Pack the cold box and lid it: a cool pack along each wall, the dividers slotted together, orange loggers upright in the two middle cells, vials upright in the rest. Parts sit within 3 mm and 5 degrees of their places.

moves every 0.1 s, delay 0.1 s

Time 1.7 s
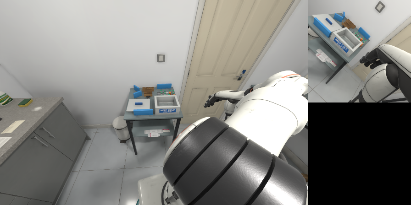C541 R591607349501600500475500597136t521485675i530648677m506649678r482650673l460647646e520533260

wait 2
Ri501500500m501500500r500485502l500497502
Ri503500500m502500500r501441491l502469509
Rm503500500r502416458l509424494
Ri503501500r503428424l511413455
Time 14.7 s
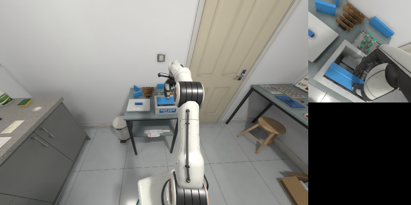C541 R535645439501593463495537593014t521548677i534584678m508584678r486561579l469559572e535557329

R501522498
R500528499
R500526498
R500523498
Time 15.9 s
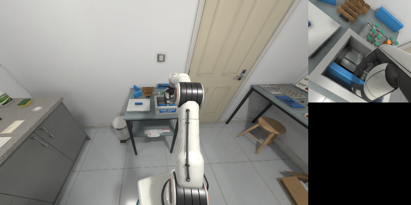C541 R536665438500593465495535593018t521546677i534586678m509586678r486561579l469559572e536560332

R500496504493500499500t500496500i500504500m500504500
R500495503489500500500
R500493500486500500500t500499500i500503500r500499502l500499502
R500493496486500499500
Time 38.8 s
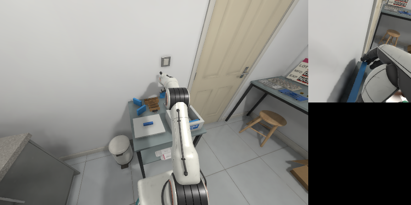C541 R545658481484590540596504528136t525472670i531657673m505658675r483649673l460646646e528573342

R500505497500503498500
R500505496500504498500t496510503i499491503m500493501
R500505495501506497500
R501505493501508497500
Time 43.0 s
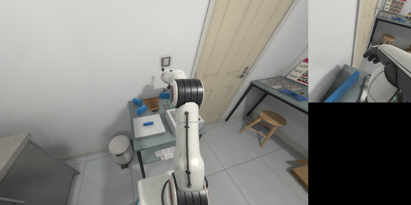C541 R549641462487591540595501530136t522465664i531667665m506669665r482663661l460663634e530552323

Rt497519511i503485511m503485512r502396456l508402495
Rt502514507i502487507m502485510r504425432l509404450
Rt501508503i501493503r502470446l506446434
Rl502488460
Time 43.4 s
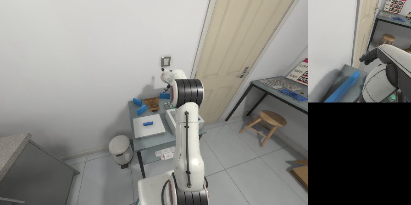C541 R549641462487591540595501530136t523483675i534649677m508651678r485558602l469554600e530552323

Rr501499494l500500486
Rr501500497l501501496
Rl501500497
Rr500500498l501501498
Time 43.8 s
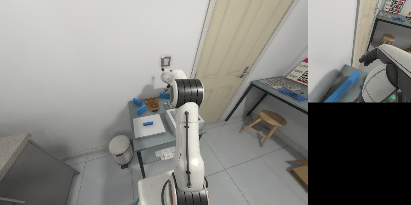C541 R549641462487591540595501530136t521484675i534649677m508649678r486557595l470555586e530552323

hold
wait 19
R500499499500497500500t500505501i500497501m500499499
R500499500499495499500t500513502i500489502m500493500
R501499500499493497500t500517501i500484501m500488500
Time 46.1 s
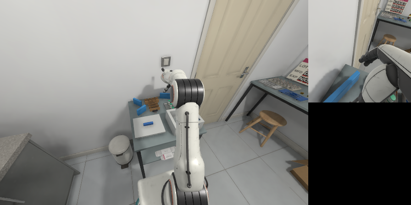C541 R549641462486591539594501534135t521490676i534645678m508647678r486557594l470556585e530552323

R501500501499491496500t500514500i500487500m500487500
R501500501498488496500t500511500i500490500m501488500
R501500502498486495500t500512500i500489500m501488500
R501500502498486495500t500515500i500488500m500488500
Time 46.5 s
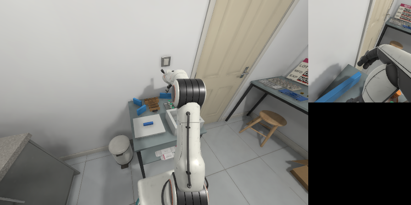C541 R549641463486593533587496550101t521507677i534628678m509631678r486557594l470556585e531551323

R500501502498486495500t500513500i500489500m500488500
R500501502498486495500t500511500i500488500m500488500
R501501501498486495500t500509500i500488500m500488500
R501500501498486495500t500508500i500488500m500488500
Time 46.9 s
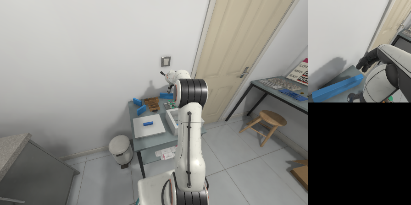C541 R549642464487596527574491567070t521522677i534612678m509616678r486557594l470556585e533552323

R500500502498486495500t500508500i500488500m500488500
R500500502498486495500t500508500i500488500m500488500
R501500502498486495500t500509500i500488500m500488500
R501500501498486496500t500509500i500494500m500489500
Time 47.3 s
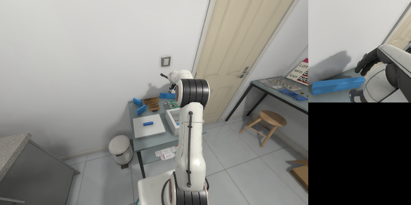C541 R549643465490597520557489582046t521532677i534597678m509600678r486557594l470556585e535552324

R500501501498486496500t500508500i500496500m500495500
R499501502498486495500t500503500m500496500
R500501502498486495500t500499500m500499500
R500501501498486495500t500503499i500497499m500496499r500501499l500500498
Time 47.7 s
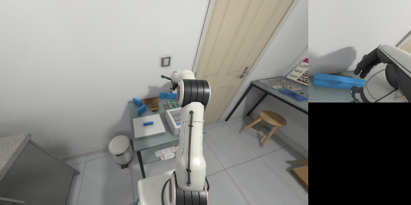C541 R549644465493599515539489591034t522538677i534593678m509594678r486557594l470556585e536553325

R500500501498486495500t500502500i500500499m500499500r500501500l500500499
R499500501498487496500t500504499i500498499m500498499r500500499
R500501501498488496500t500507499i499497500m500497499r500500496l501500497
R500500500499490497500t500500501i500501501m500501501r500500501l501500501
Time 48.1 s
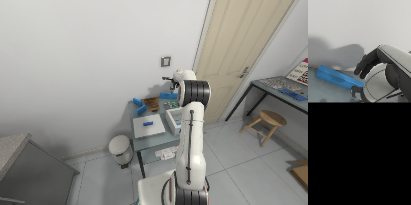C541 R550645466498599510519490598030t522541676i534592677m509592677r486557593l469556584e538555327

R500500500499493498500t500498501m500502501r500500501
R500500499499495499500
R500500500500497499500
R499500501
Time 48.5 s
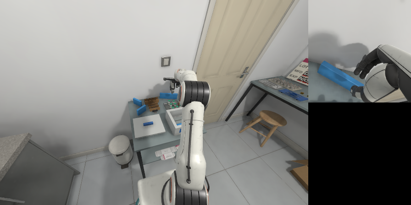C541 R550645466501600508509492599031t521540677i534593678m509593678r486557594l470556585e539557328

R498500503500499500500
R498501504
R499501503
R499501503
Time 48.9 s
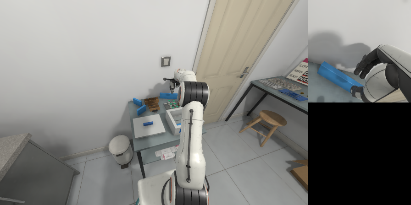C541 R549646468500600508508492599032t521540677i534593678m509593678r486557594l470556585e539558330

R499500504
R498501504
R498501503
R499501504
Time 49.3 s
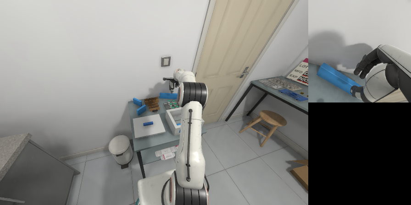C541 R549647470500600508508492599032t521540677i534593678m509593678r486557594l470556585e539560332

R499501504
R499501503
R499500503
R499500504
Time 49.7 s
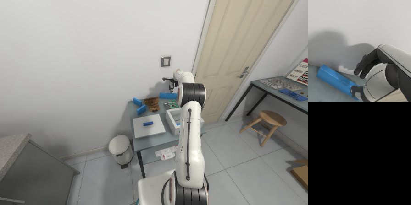C541 R548648472500600508508492599032t521540677i534593678m509593678r486557594l470556585e539562333

R498501503
R499501501
R500499500
hold
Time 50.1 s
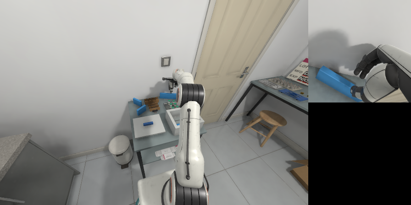C541 R548648474500600508508492599032t521540677i534593678m509593678r486557594l470556585e539563335

hold
R499500497
R499503495
R499515496
R500525497t500504500i500497500m500497500
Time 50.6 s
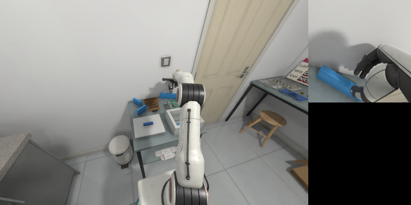C541 R548651473501600509508491599032t521540677i534593678m509593678r486557594l470556585e539563334

R500523499t500506500i500495500m500495500
R500509499i500494500m500495500
R500502498t500505500i500494500m500495500
Rt500504500i500494500m500495500
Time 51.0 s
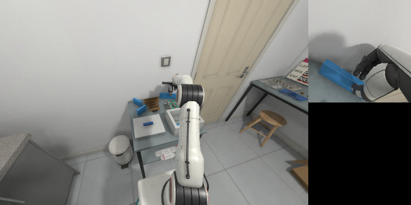C541 R548658472500600508508492599020t522546677i534587678m509588678r486557594l470556585e539564335

Rt500504500i500499500m500495500
Rt500501500i500498500m500499500
Rt500510497i499494498m500496498r500500498l500500498
Rt501519494i498489497m499492496r500500496l500500496
Rt502526491i497487495m499488494r500500496l501500496
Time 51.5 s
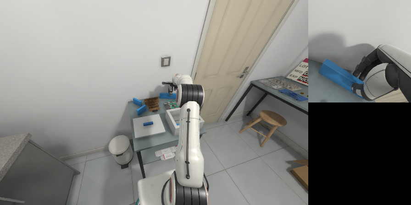C541 R548658472500600508508492599016t522548677i534585679m509585678r486557593l470556584e539564336

Rt502524491r500500496l501501496
R500497499t503525491i498486495m499488495r500500496l501501496
R500487499r500500496
R500475499501499500500r500501496l500501497
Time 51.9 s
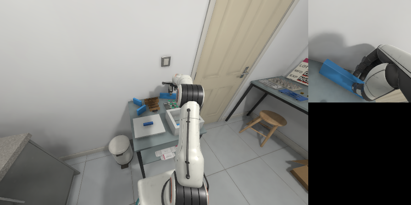C541 R548657472500600508508492599014t521549676i534584678m508584678r486557587l470557578e539564335

R502462494503498500500r500501496l500501497
R503457486504496500500
R507463471506495501500r499501496l500501497
R510474458507494501500
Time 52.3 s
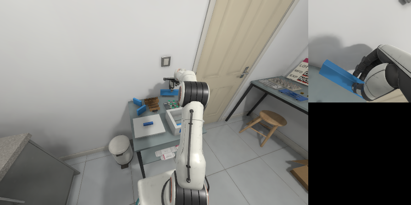C541 R549642469500599513503487599014t521549676i534584678m508584678r486558583l470558575e539558329

R512484451506494501500
R512488451505494501500r500502499l500501499
R511490451504495501500
R511490451504495502500
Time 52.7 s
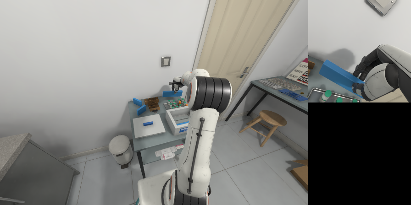C541 R554635446498597524495476597014t521549676i534584678m508584678r486560580l469560573e540541306

R512490449505495502500r499502499
R513490449505494501500
R513490448504494501500
R512490448504495501500
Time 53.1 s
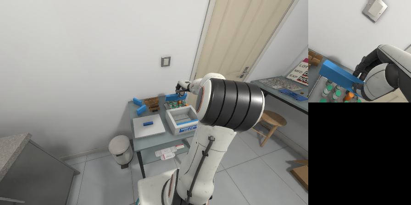C541 R559630425495594533487467594014t521549676i534584678m508584678r485561580l469560573e539535287

R512490448504495501500
R512490449504494502500
R512495452504494502500
R510502458504494501500
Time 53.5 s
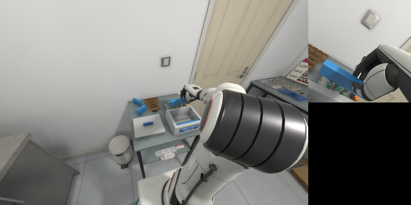C541 R564626404492591541481459589014t521549676i534584678m508584678r485561580l469560573e534532272

R506511471503495501500
R503517486502496501500
R501515496
hold
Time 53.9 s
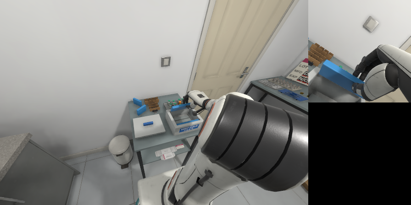C541 R565632396489589544477455586014t521549676i534584678m508584678r485561580l469560573e534532272

hold
hold
hold
hold
hold
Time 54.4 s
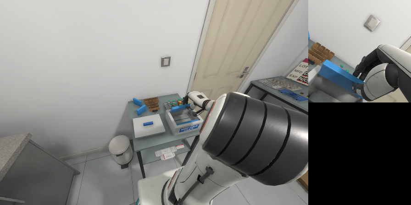C541 R565632396489589543476455586014t521549676i534584678m508584678r485561580l469560573e534532272

R500500500
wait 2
R499499499
hold
R500499499500500501500
